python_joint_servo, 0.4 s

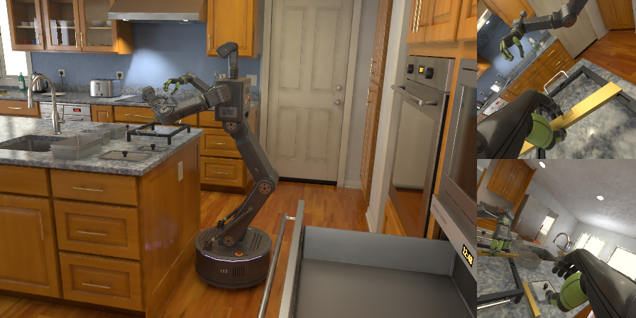R joints 52 51 -12 73 109 -78 -40, 561 -338 1171, 24 55 -80, 57 58 58, 34, tips 15 22 124, 21 71 126, 4 72 125, -12 72 121, -27 74 109. L joints 66 22 -54 84 90 -75 -40, 507 -8 1035, 5 -14 -99, 1 99 -14, 20, tips 15 -27 125, 24 -62 125, 7 -62 125, -10 -43 56, -22 -42 51. Torso joints 470. Base. Camera -500 2391 1487, 19 -94 -27, -98 -20 2
right.servo_j([0.914, 0.897, -0.203, 1.266, 1.905, -1.363, -0.706])
right.gripper.move(0.034)
right.move_thumb(0.015, 0.022, 0.124)
right.move_index(0.021, 0.071, 0.126)
right.move_middle(0.004, 0.072, 0.125)
right.move_ring(-0.012, 0.072, 0.121)
right.move_little(-0.027, 0.074, 0.109)
left.servo_j([1.150, 0.383, -0.944, 1.470, 1.564, -1.308, -0.697])
left.gripper.move(0.020)
left.move_thumb(0.015, -0.027, 0.125)
left.move_index(0.024, -0.062, 0.125)
left.move_middle(0.007, -0.062, 0.125)
left.move_ring(-0.010, -0.043, 0.056)
left.move_little(-0.022, -0.042, 0.051)
torso.move(0.470)
base.move(0.000, 0.000, 0.000)

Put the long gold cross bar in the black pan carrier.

right.servo_j([0.914, 0.897, -0.203, 1.268, 1.905, -1.362, -0.705])
right.move_middle(0.005, 0.072, 0.125)
left.servo_j([1.091, 0.386, -0.960, 1.472, 1.535, -1.265, -0.728])
left.gripper.move(0.005)
left.move_thumb(0.016, -0.038, 0.122)
left.move_index(0.023, -0.057, 0.124)
left.move_middle(0.006, -0.056, 0.123)
left.move_ring(-0.010, -0.043, 0.055)
